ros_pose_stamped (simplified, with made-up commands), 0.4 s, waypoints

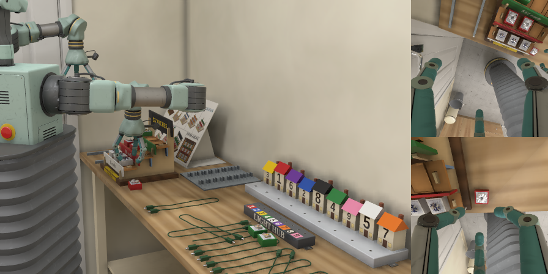R 443 -217 121, 8 10 -99, -99 -7 -9, 61, tips 0 -38 146, 33 19 146, -33 19 147. L 614 69 340, 0 0 -100, 0 -100 0, 142, tips 0 82 147, 71 -41 147, -71 -41 147. Base. Camera -1330 -932 666, 94 23 -24, 24 -97 1
right_pose: {position: {x: 0.4429, y: -0.2173, z: 0.1208}, orientation: {x: -0.733, y: 0.677, z: 0.005, w: 0.064}}
right_gripper: {position: 0.0610}
right_thumb: {thumb_x: 0.0000, thumb_y: -0.0385, thumb_z: 0.1463}
right_index: {index_x: 0.0334, index_y: 0.0195, index_z: 0.1462}
right_middle: {middle_x: -0.0332, middle_y: 0.0191, middle_z: 0.1466}
left_pose: {position: {x: 0.6139, y: 0.0690, z: 0.3404}, orientation: {x: -1.000, y: 0.000, z: 0.000, w: 0.001}}
left_gripper: {position: 0.1421}
left_thumb: {thumb_x: 0.0000, thumb_y: 0.0820, thumb_z: 0.1466}
left_index: {index_x: 0.0711, index_y: -0.0410, index_z: 0.1465}
left_middle: {middle_x: -0.0711, middle_y: -0.0411, middle_z: 0.1465}
base: {forward: 0.0000, left: 0.0000, turn_left: 0.000}

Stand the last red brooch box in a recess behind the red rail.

right_pose: {position: {x: 0.4446, y: -0.2154, z: 0.0173}, orientation: {x: -0.736, y: 0.674, z: 0.002, w: 0.063}}
right_thumb: {thumb_x: 0.0000, thumb_y: -0.0390, thumb_z: 0.1463}
right_index: {index_x: 0.0339, index_y: 0.0199, index_z: 0.1462}
right_middle: {middle_x: -0.0326, middle_y: 0.0189, middle_z: 0.1460}
left_pose: {position: {x: 0.6141, y: 0.0698, z: 0.3394}, orientation: {x: -1.000, y: 0.000, z: 0.001, w: 0.001}}
